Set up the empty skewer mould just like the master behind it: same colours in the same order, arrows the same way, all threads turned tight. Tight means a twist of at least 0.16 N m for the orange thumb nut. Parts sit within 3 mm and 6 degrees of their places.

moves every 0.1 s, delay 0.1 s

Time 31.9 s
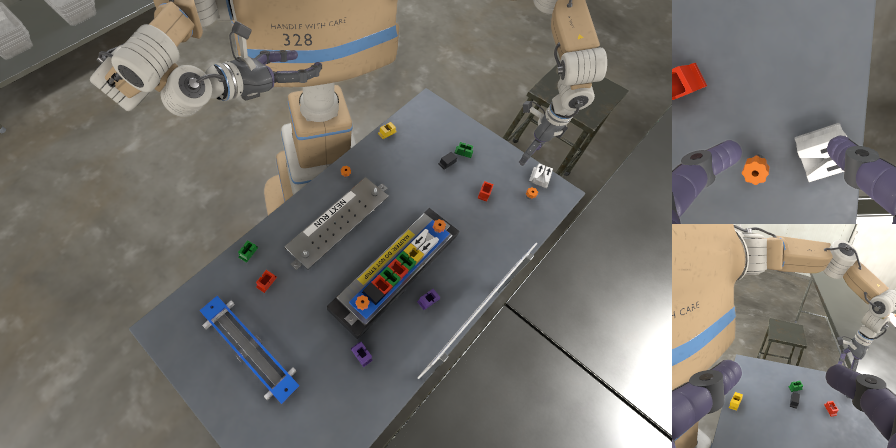C561 R487644413575527560566476428055t500464646i500535647e402649410 L638740433499600501574500567056t500537646i500464647e625648480

L505500501497513498500
L506501501497513498500e502506503
L506501501498513498500e502508502
L506501501498513498500e501507501
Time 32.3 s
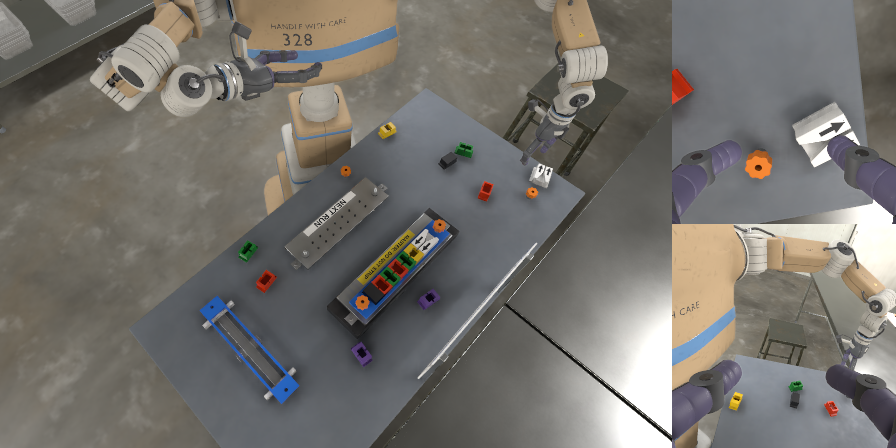C561 R487644413575527560566476428055t500464646i500535647e402649410 L641741433501600497585500552056t500537646i500464647e627650483

L506501500498514499500
L506501500498513499500
L506501501498513499500
L506502501499513499500
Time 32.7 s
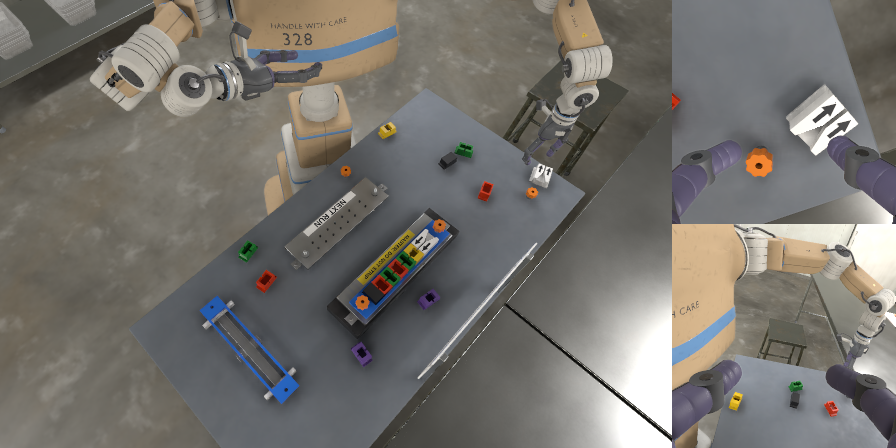C561 R487644413575527560566476428055t500464646i500535647e402649410 L644743432502600495594500534056t500537646i500464647e627651484

L506502501499513500500
L505502500499513500500e498508495
L505502501500513500500e499510494
L505503501500513500500e497506492
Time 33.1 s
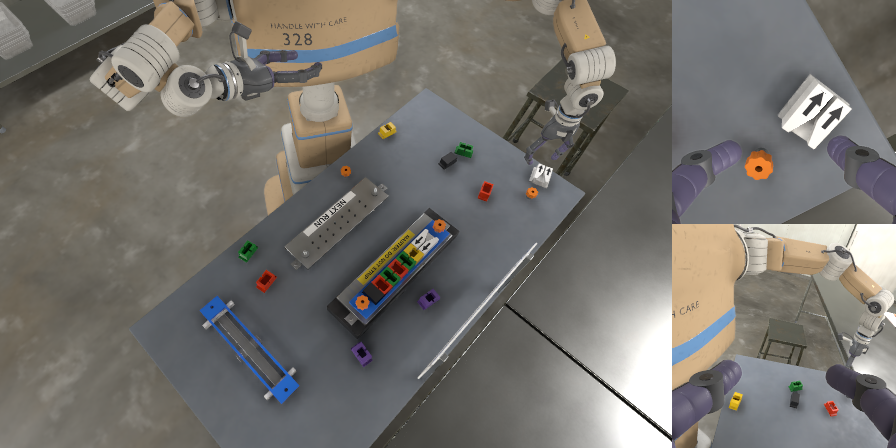C561 R487644413575527560566476428055t500464646i500535647e402649410 L648745432500600493599500513056t500537646i500464647e627653483

L504503500500513499500
L504503500501513499500
L503504500501513500500
L503505501501513500500
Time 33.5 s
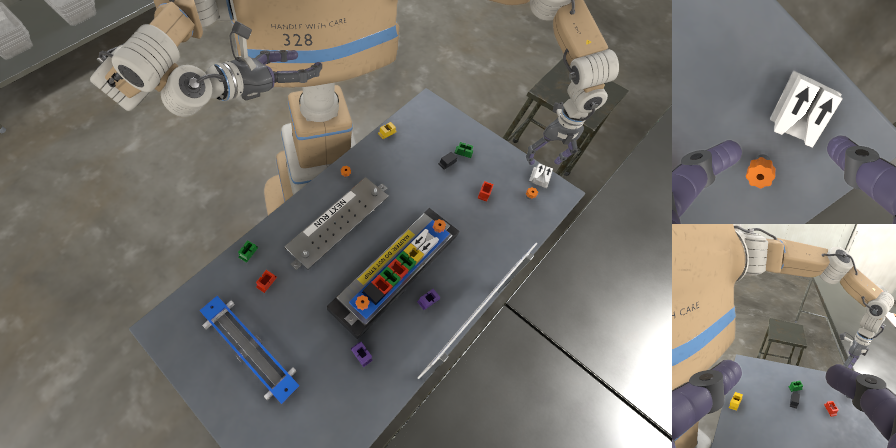C561 R487644413575527560566476428055t500464646i500535647e402649410 L650747432500600494600500496056t500537646i500464647e626654480

L503505501502513499500
L503505500502513499500e493510483
L502505500502513499500e492512484
L501505500503513499500e489511482
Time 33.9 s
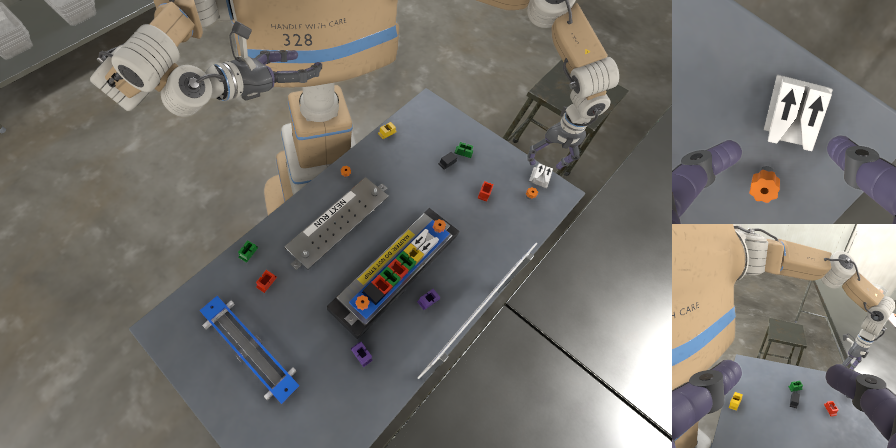C561 R487644413575527560566477428055t500464646i500535647e402649410 L652750431499600497597500474056t500537646i500464647e623658475

L502504501503513499500e489509481
L502504500503513498500
L502504501503512498500
L500502501502508499500
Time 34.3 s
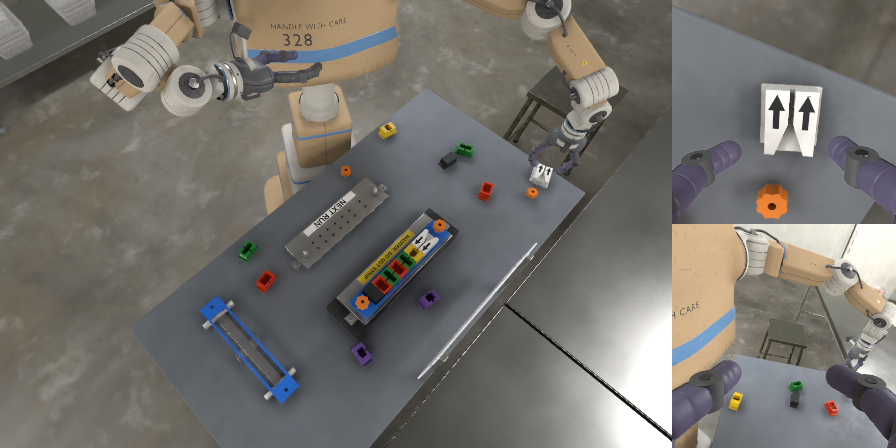C561 R487644413575527560566477428055t500464646i500535647e402649410 L653752431501600502591500458056t500537646i500464647e619661469

hold
hold
hold
hold
L498498502
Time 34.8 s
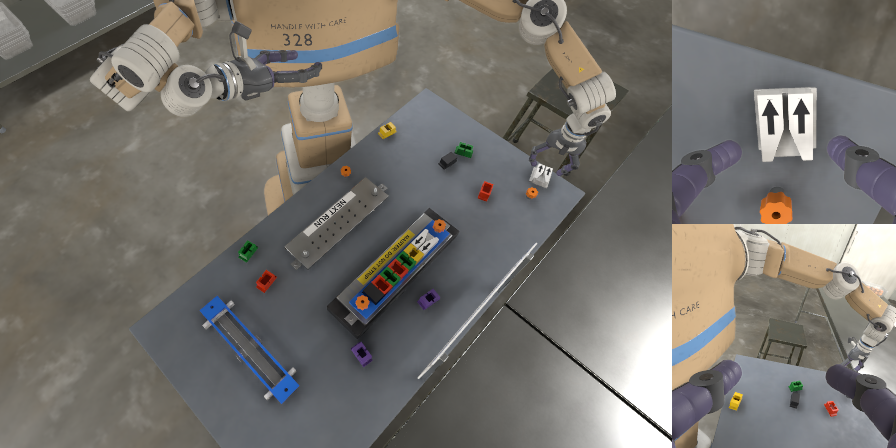C561 R487644413575527560566476428055t500464646i500535647e402649410 L654753431501600503589500454056t500537646i500464647e619661468

L498499504
hold
L498498503
hold
hold
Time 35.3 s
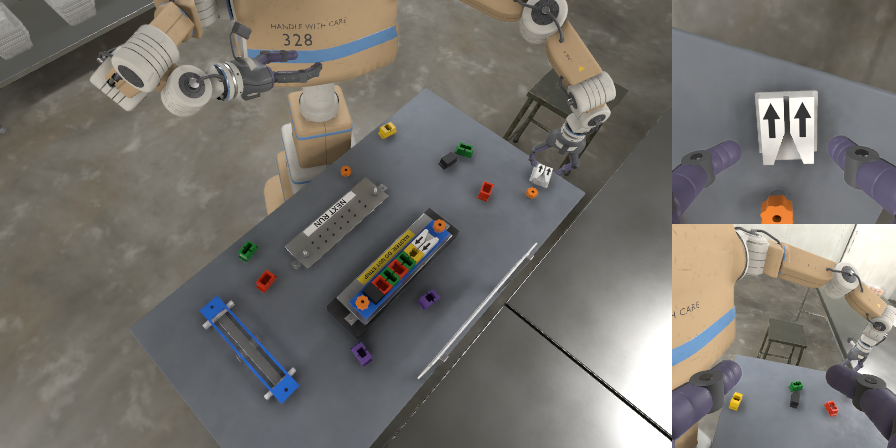C561 R487644413575527560566476428055t500464646i500535647e402649410 L654753432501600503589500454056t500537646i500464647e619661469

L498507502
L499516502500500499500t500499500i500501500
L500518502t500493499i500510499
L500514502t500495500i500505500
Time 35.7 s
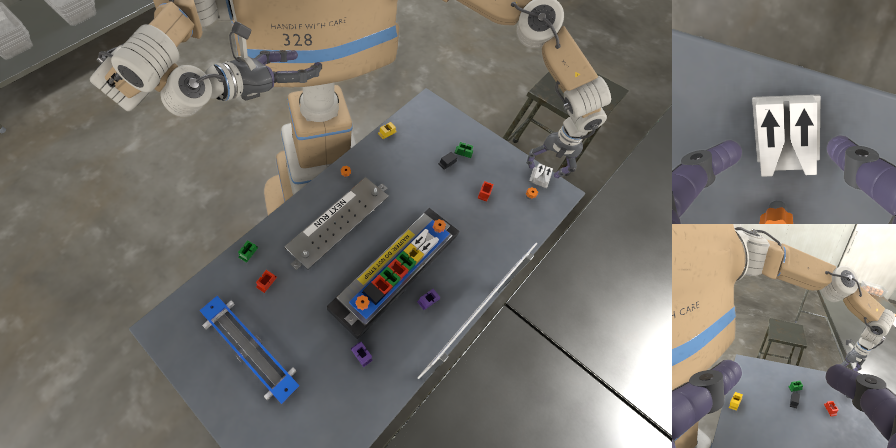C561 R487644413575527560566477428055t500464646i500535647e402649410 L654760432502600503589500454049t500533646i500468646e618665467

L499509502500500500500t500495500i500505500
L499503502t500495500i500504500
Lt500495500i500505500
L498498502t500495500
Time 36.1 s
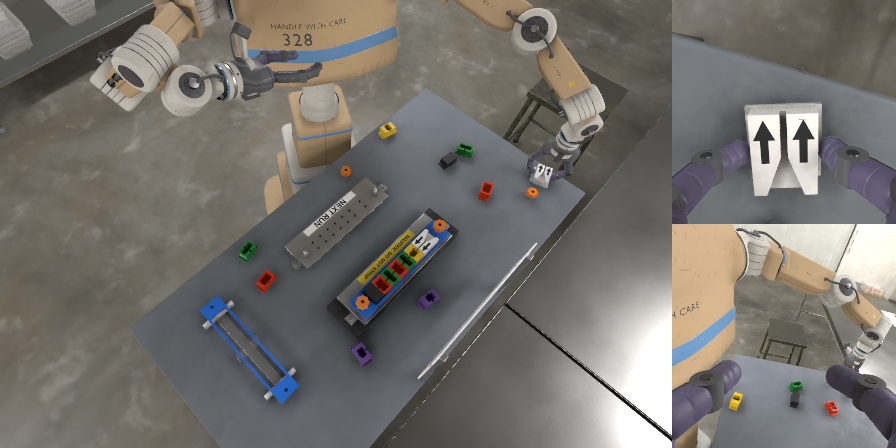C561 R487644413575527560566476428055t500464646i500535647e402649410 L654762432502600503589500454039t500528646i500472647e616668466

Lt500499500i500502500
Lt500486496i500520494
L497496502t500475490i500537484
L497486502t500467485i500546475
L498474502
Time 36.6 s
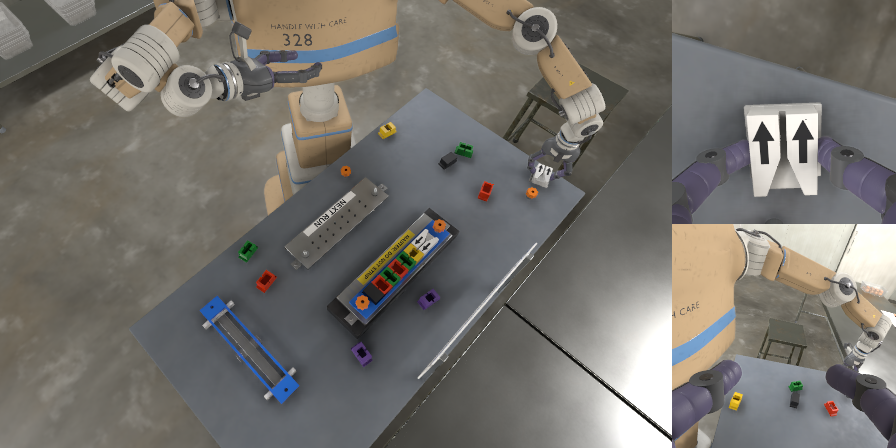C561 R487644413575527560566477428055t500464646i500535647e402649410 L654760432502600503589500454035t500526645i500474646e617666467

L498470502t500467485i500546475
L497474502t500468485
L497484502
hold
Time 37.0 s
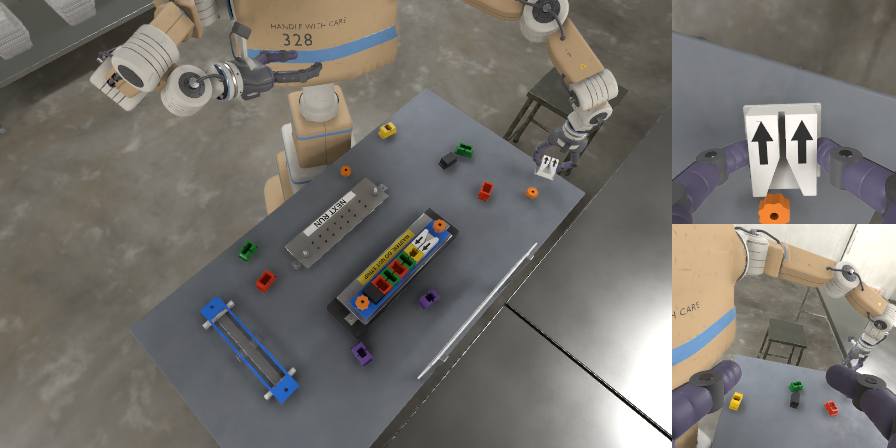C561 R487644413575527560566476428055t500464646i500535647e402649410 L654751432502600503589500454034t500525645i500474646e620659469

hold
L498498502
hold
B501495505
B502487515
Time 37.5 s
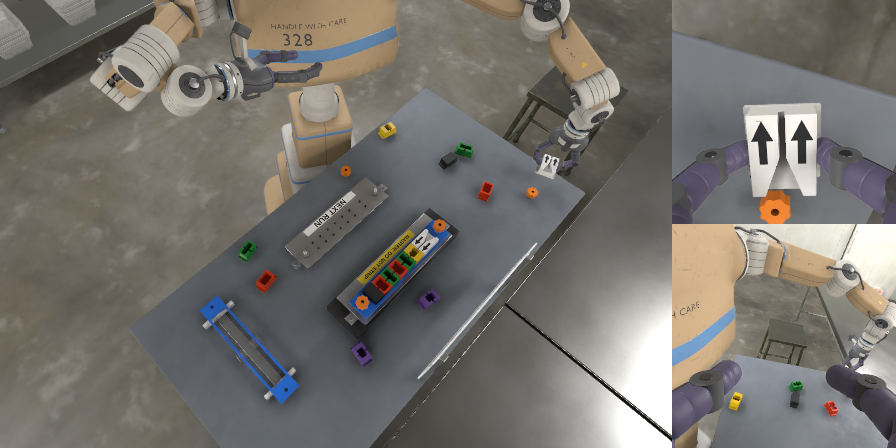C561 R487644413575527560566477429055t500464646i500535647e402649409 L654751433501600503589500455034t500525645i500474646e619659470

B504477527
B506468537
B508459547
B510452555
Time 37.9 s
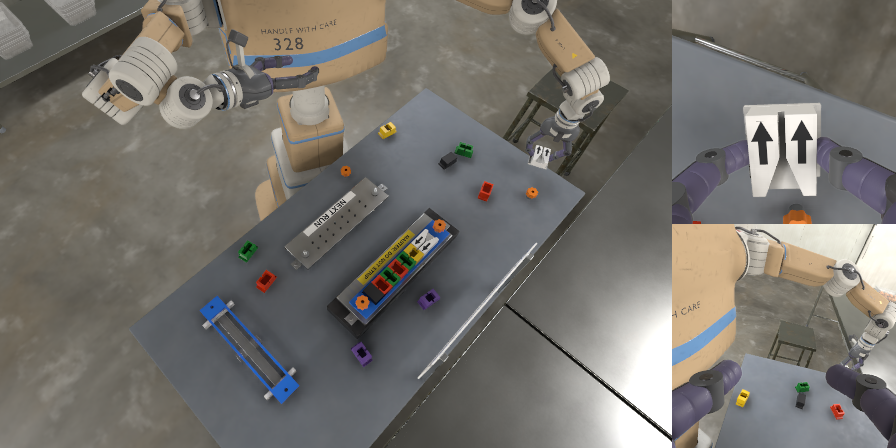C561 R483644407567527569574476437055t500464646i500535647e400649395 L647751447501600503594500466034t500525645i500474646e610659478

B511445562
B513439570
B514435575
B515432579
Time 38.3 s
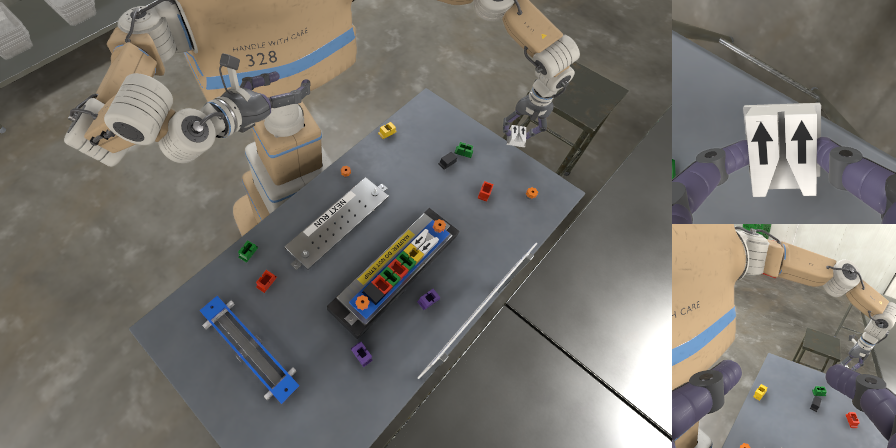C561 R480644397554527580584476452055t500464646i500535647e400649368 L634751465501600503599500483034t500525645i500474646e589659490

B516431580
B516432579
B515432578
B514435574
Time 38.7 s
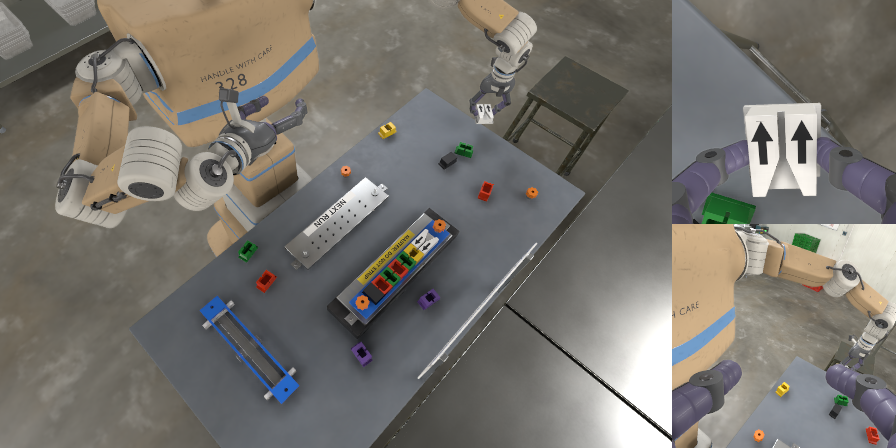C561 R478644383533527590593477473055t500464646i500535647e407649337 L611751486500600504600500507034t500525645i500474646e563660499

B513439570
B512446563
B511450558
B509457549
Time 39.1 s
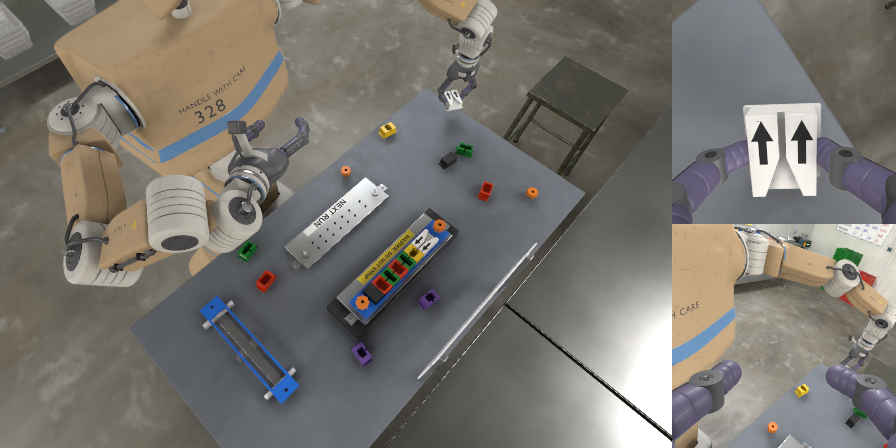C561 R479644371514527595597476493055t500464646i500535647e418649313 L588751499499600503596500527034t500525645i500474646e540659503

B506466539
B504474529
B502485517
hold
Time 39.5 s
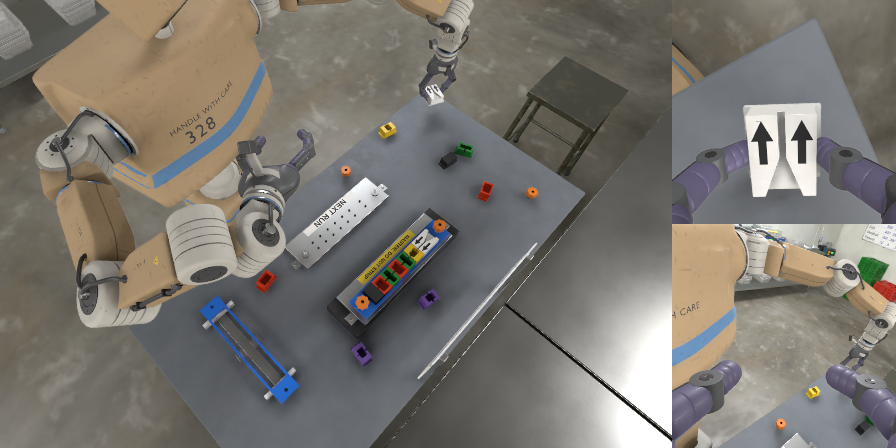C561 R479644366507527596597476500055t500464646i500535647e424649302 L579750502499600504594500534034t500525645i500474646e528659503

hold
hold
hold
hold
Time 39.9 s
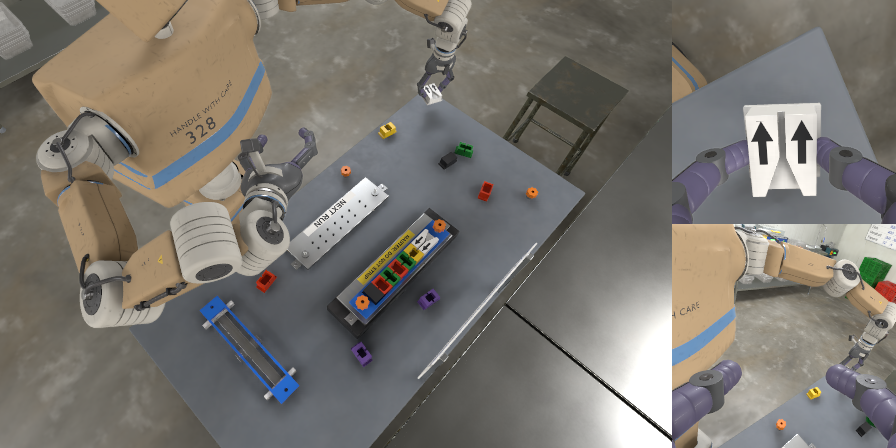C561 R480644367507527596597477500055t500464646i500535647e425649302 L579751503499600503594500534034t500525645i500474646e528659502

L496495497500499500500
L493486491500496500500
L488478485500492500500
L483478477500487500500
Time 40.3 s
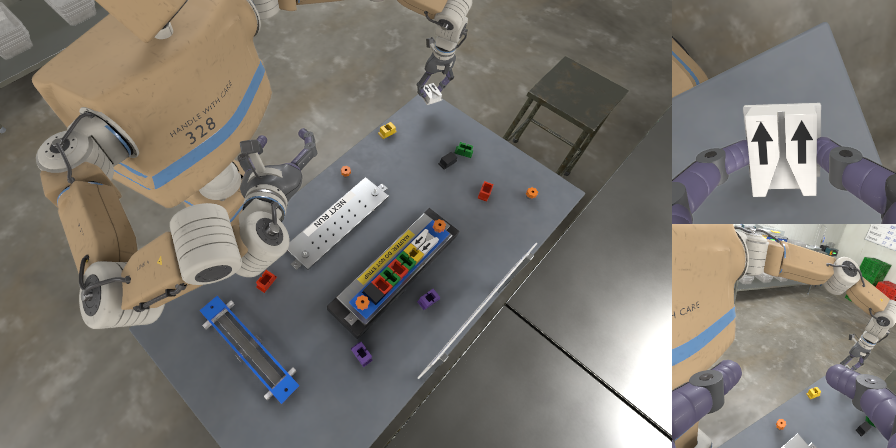C561 R480644367507527596597477500055t500464646i500535647e425649302 L577746499499600503592500540034t500525645i500474646e528656505

L481484472500483500500t500469486i500546474
L480490469500481500500
L479493468500481500500e500496499
L479496468500481501500e502495493
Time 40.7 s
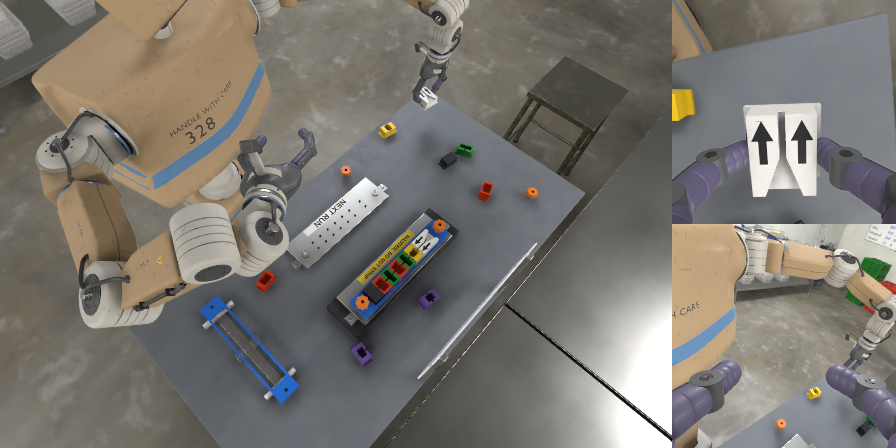C561 R480644367507527596597477500055t500464646i500535647e425649302 L570742487499600503578499562034t500525645i500474646e526653509

L480497468500481501500e504495491
L479498468500480500500e503496490
L479498468500480500500e503498488
L479499469499481501500e504496486
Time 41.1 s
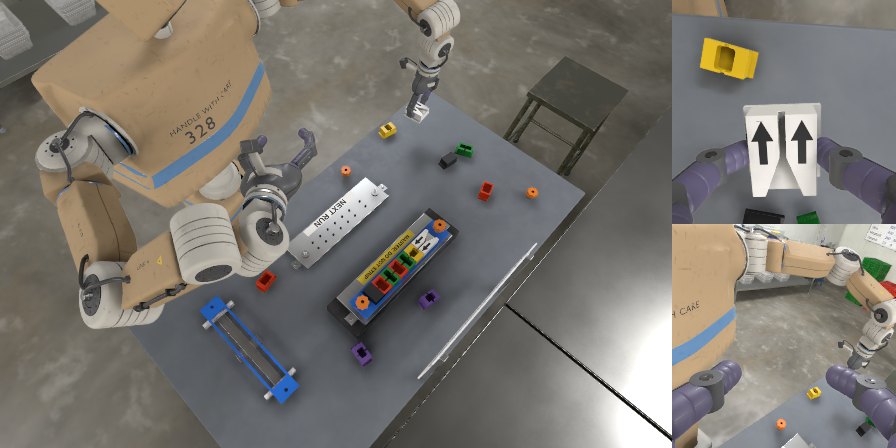C561 R480644367507527596597476500055t500464646i500535647e425649302 L561742474498600503558499582034t500525645i500474646e527651506

L480498468499481501500e504498484
L480498467500480500500e505500484
L479499469500480500500e504503483
L480497468499480500500e503497479
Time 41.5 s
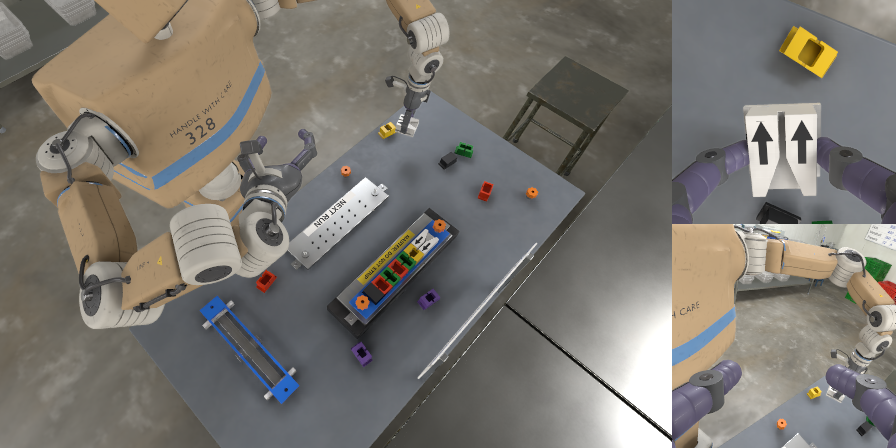C561 R480643367507527596597476500055t500464646i500535647e425649302 L553742460497600502532499595034t500525645i500474646e529650500

L480499470500481500500e503497477
L480498469500481500500
L480497468499481500500
L479499468499480501500e502500474
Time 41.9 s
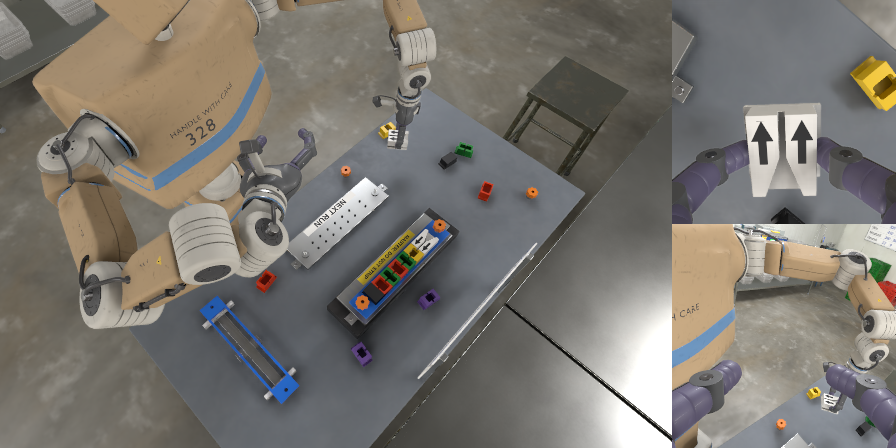C561 R479644367507527596597476500055t500464646i500535647e425649303 L545742446497600501505499600034t500525645i500474646e530650492

L481498469500481500500e501496472
L481499469500481500500
L480499469500481500500
L480498469499481500500e498504473
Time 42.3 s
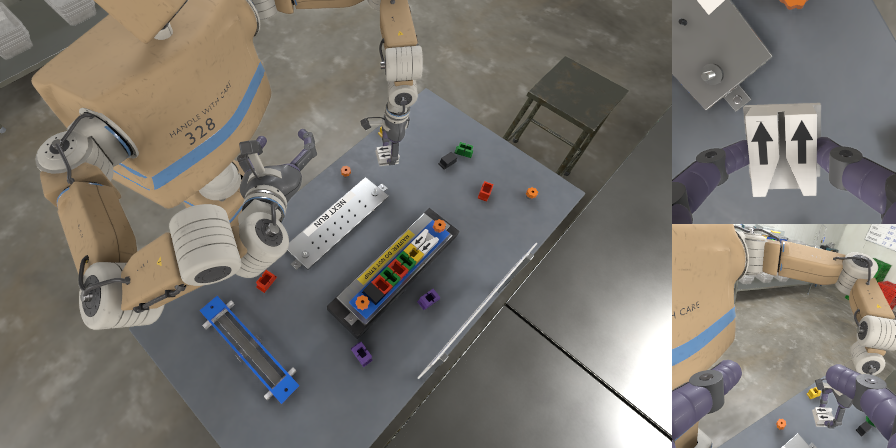C561 R479644367507527596597476500055t500464646i500535647e425649302 L537742433497600500477499597034t500525645i500474646e530650481

L480499469499481500500e497497472
L480500470499481500500e495500470
L481502469500480500500e496505471
L481508470500480500500e495511470
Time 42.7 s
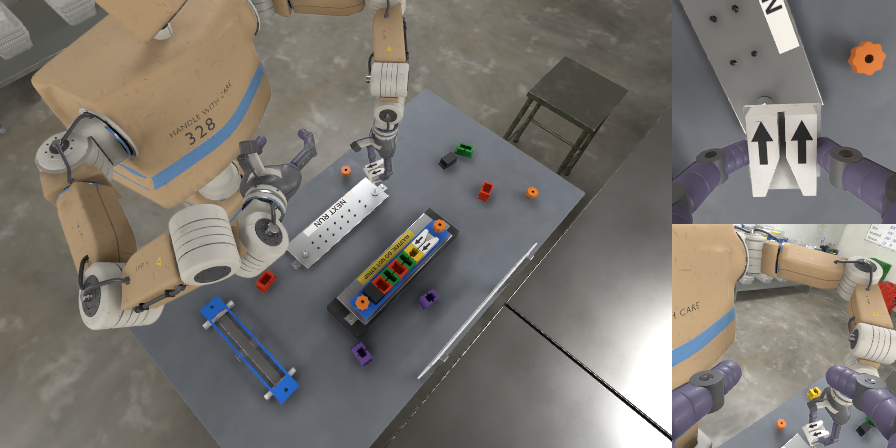C561 R479644367507527596597476500055t500464646i500535647e425649302 L529743420497600499451500587034t500525645i500474646e528650469

L483512473500481500500
L486515479499484500500
L490517486499487500500
L494511494499492500500
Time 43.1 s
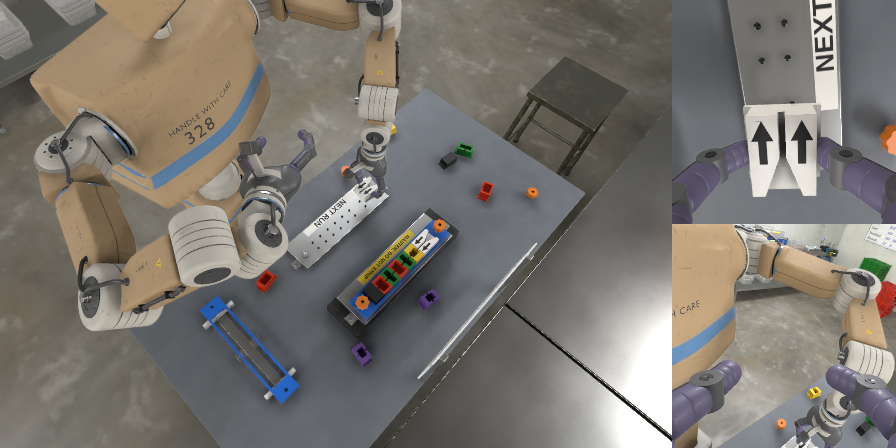C561 R479644366507527596597476500055t500464646i500535647e425649302 L523750409497600498430499572034t500525645i500474646e525656460

hold
hold
hold
hold
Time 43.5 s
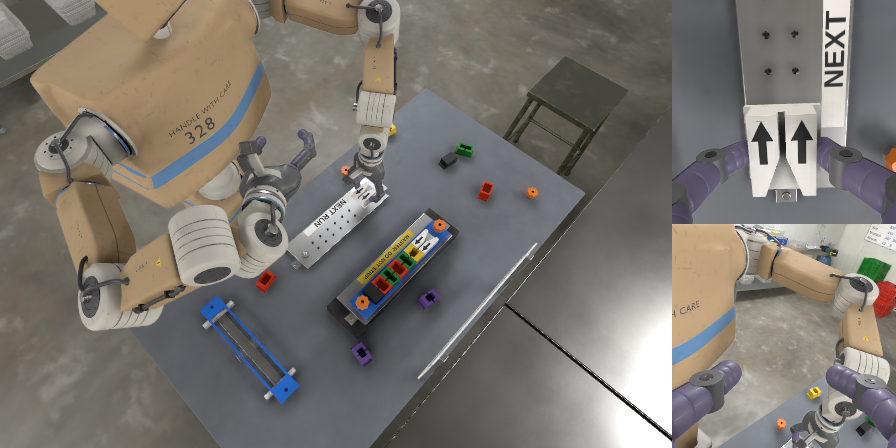C561 R479644367507527596597476500055t500464646i500535647e425649302 L522750409497600498430500571034t500525645i500474646e525657460

L500499501
L502499502
hold
L500498502500499500500
hold
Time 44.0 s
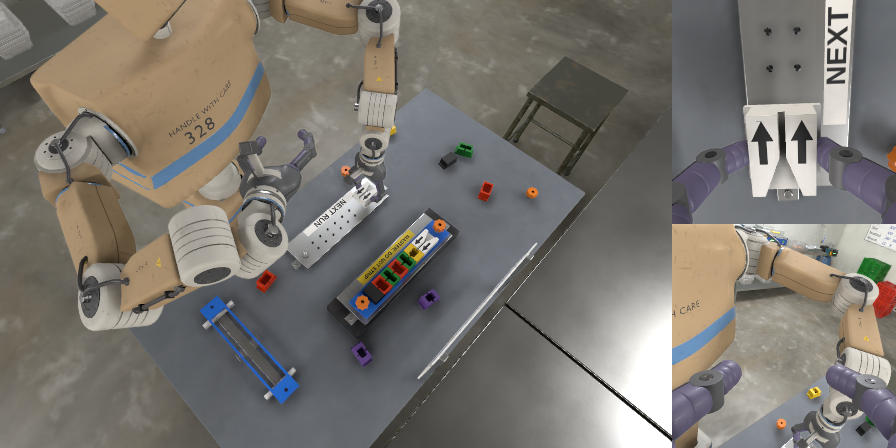C561 R479644367507527596597476500055t500464646i500535647e425649302 L523751410497600498429500571034t500525645i500474646e525657460

hold
L496502500499501499500
L493505498498501499500
L494508499
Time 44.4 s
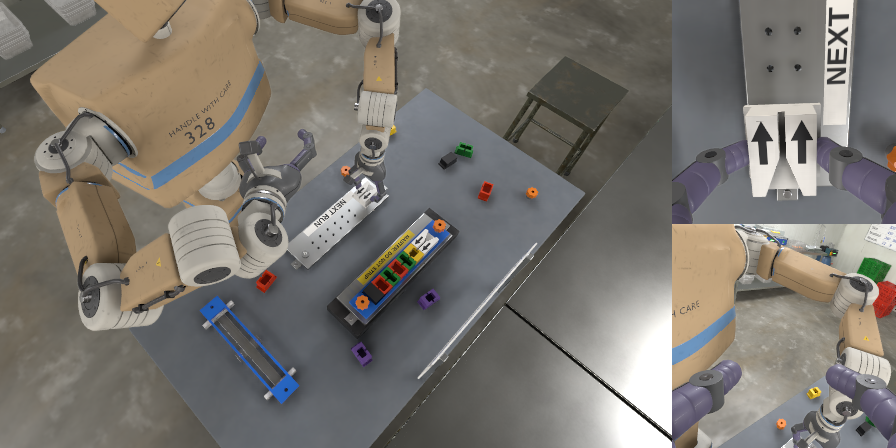C561 R479644367507527596597476500055t500464646i500535647e425649302 L522751409498600497430501571034t500525645i500474646e525658460

L497509500
L499510501
L499510501
L499509502
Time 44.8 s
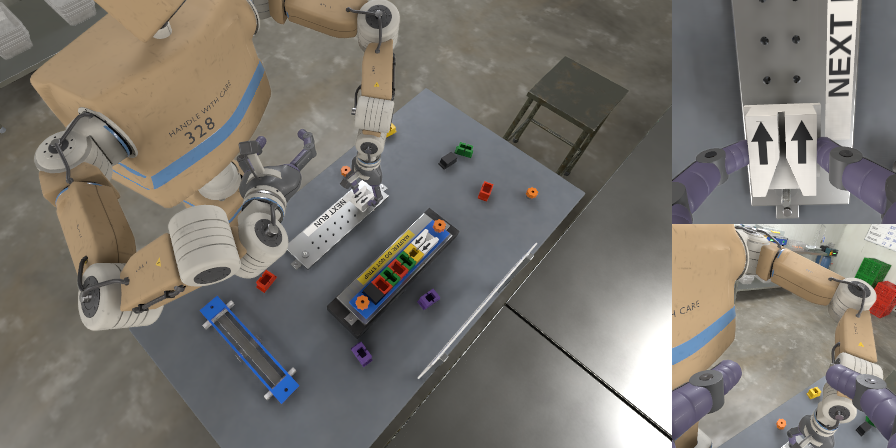C561 R479644367507527596597476500055t500464646i500535647e425649302 L521756409498600496430501571034t500525645i500474646e525662459

L499506501
L499505501
L499505501
hold
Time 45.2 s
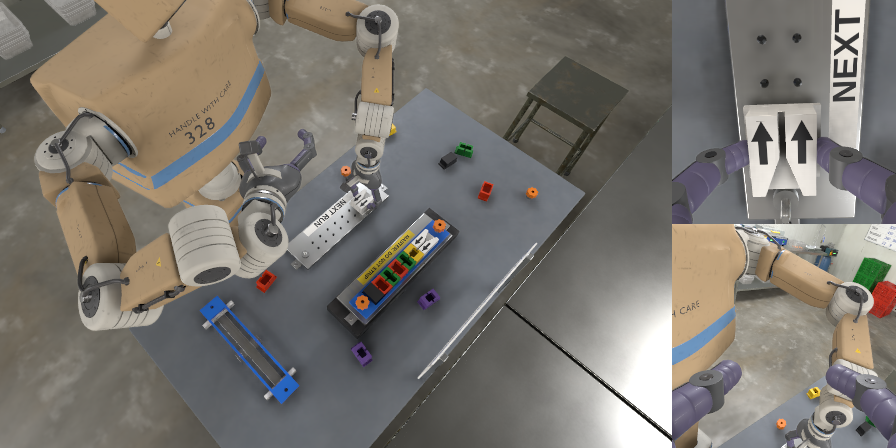C561 R479644367507527596597476500055t500464646i500535647e425649302 L521759409498600496430501571034t500525645i500474646e525664459

hold
hold
L499499501
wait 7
Lt500470487i500545475
Lt500485496i500524492
L500500502t500501500i500500501
Lt500502500i500498500
Lt500504500i500496500
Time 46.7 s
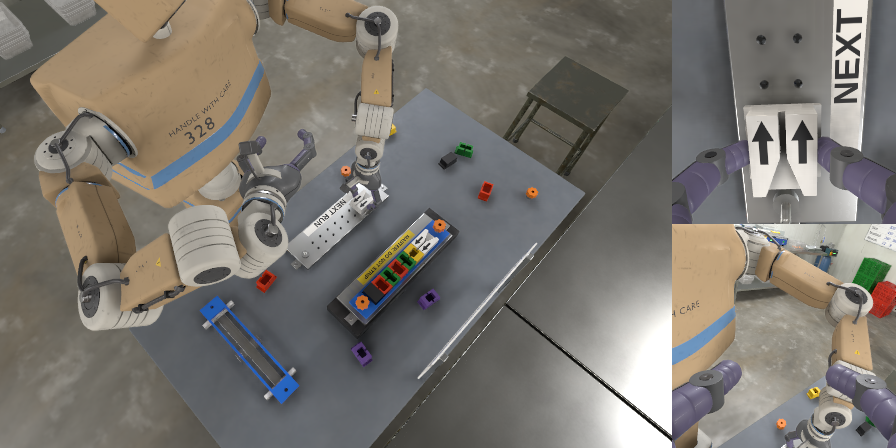C561 R479644367507527596597476500055t500464646i500535647e425649302 L521759409498600496430501571037t500527646i500473647e525664459

Lt500507500i500493500
L499498502t500504500i500496500
L501488508499497501500t500506500i500494500
L503478516497493503500
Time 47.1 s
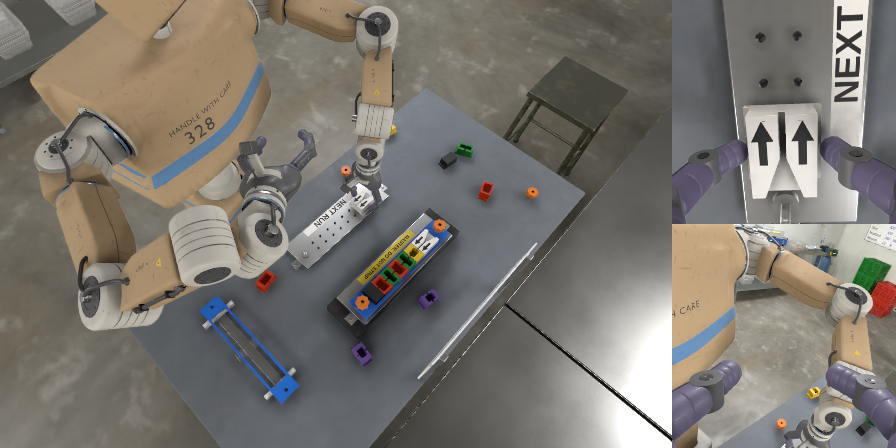C561 R479644366507527596597476500055t500464646i500535647e425649302 L521759409498600496429501571048t500533646i500468647e525663461

L505478524494489505500
L507484529493486506500
L507490531492484506500
L507494532492483506500
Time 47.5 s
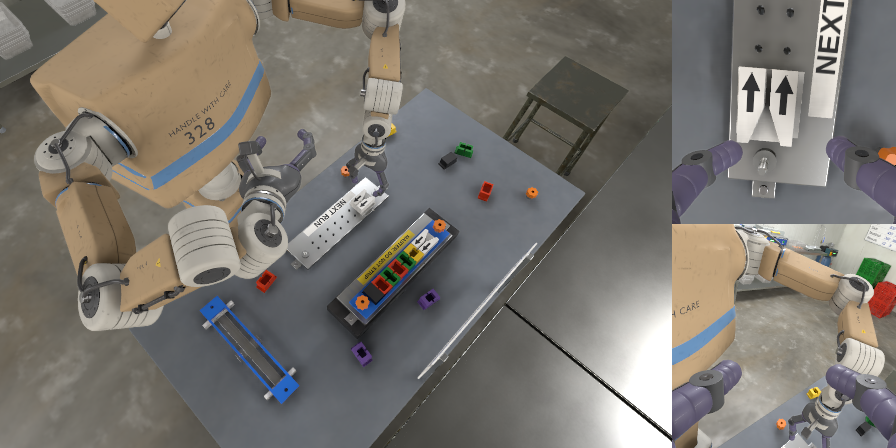C561 R479644367507527596597476500055t500464646i500535647e425649302 L524751419492599487418501557055t500536646i500465646e530661481

L507496532491483505500
L506497532491484505500
L506498533491484504500e489502554
L506499532491484503500
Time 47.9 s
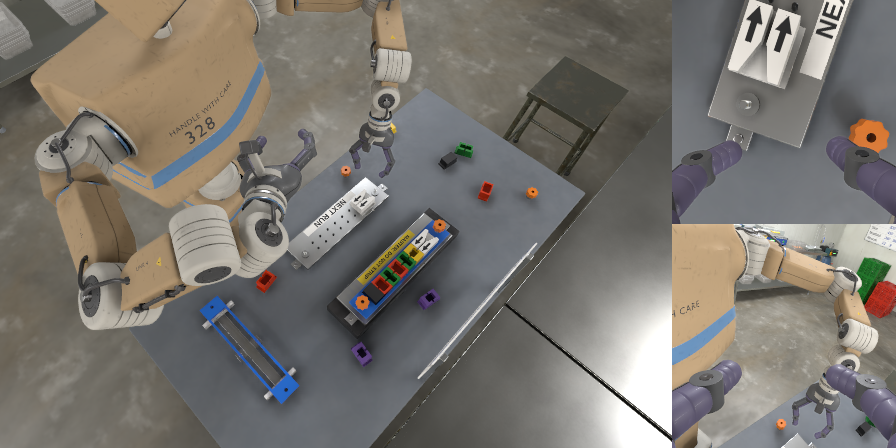C561 R479644367507527596597476500055t500464646i500535647e425649302 L528750432490595472406501535055t500536646i500465646e528663504

L507499532490484502500
L506500531490484502500
L506500532490484502500
L506499532490484501500
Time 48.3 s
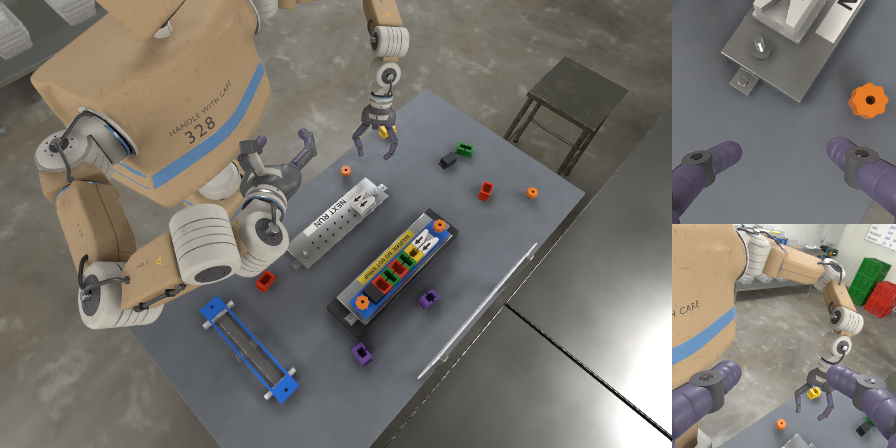C561 R479644367507527596597476500055t500464646i500535647e425649302 L531750445495590457401501512055t500536646i500464646e518664525

L506499532490484500500
L505499531490484499500
L505500531490484499500
L505500531490484499500
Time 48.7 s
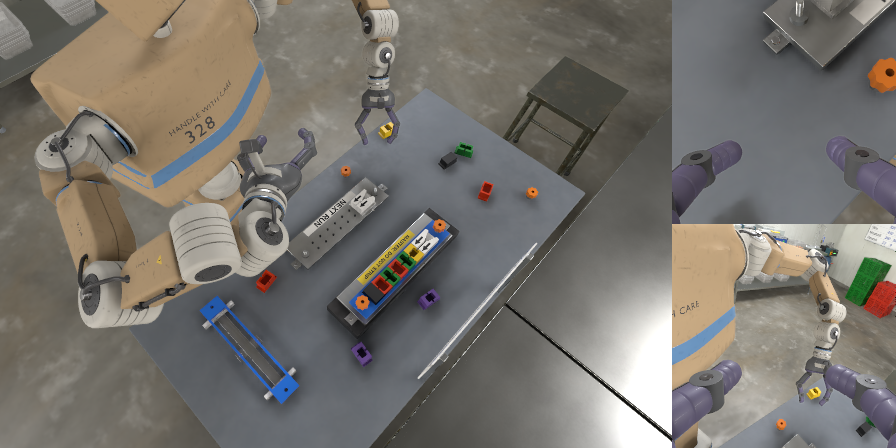C561 R479644367507527596597476500055t500464646i500535647e425649302 L534750458507583445401501488055t500536646i500464646e505663541

L505500531490483498500
L505501531490483497500
L505502530490484496500
L505503529491484495500
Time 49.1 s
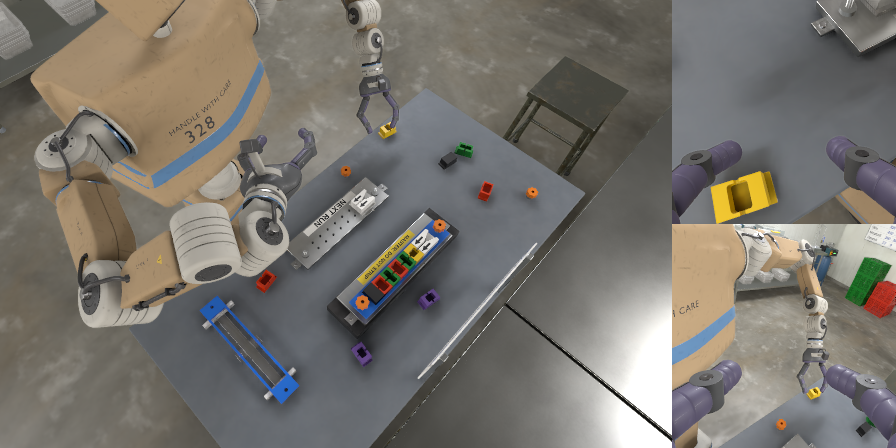C561 R479644367507527596597476500055t500464646i500535647e425649302 L538751471523574437406500465055t500536646i500464646e495659548

L504506526491485495500
L504508521493487496500
L502505512496492497500
L500501504
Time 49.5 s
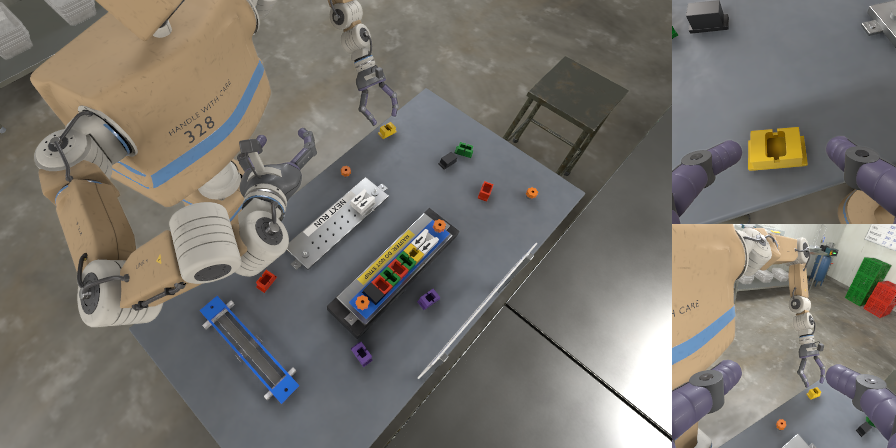C561 R479644367507527596597477500055t500464646i500535647e425649302 L540754481540566436415500447055t500536646i500464646e493660549

hold
hold
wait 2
L498498499
L498498498
